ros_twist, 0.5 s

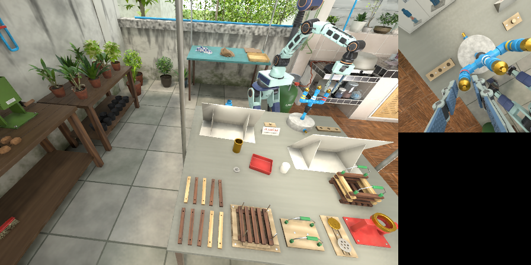R 570 -1 337, 0 0 -100, -66 -75 0, 34. Base. Camera 1313 -1240 864, -70 25 -67, 31 95 4

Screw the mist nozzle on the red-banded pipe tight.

twist: {linear: {x: 0.000, y: 0.000, z: 0.000}, angular: {x: 0.00, y: -0.01, z: 2.00}}
gripper: {position: 0.034}
cmd_vel: {linear: {x: 0.000, y: 0.000}, angular: {z: 0.000}}
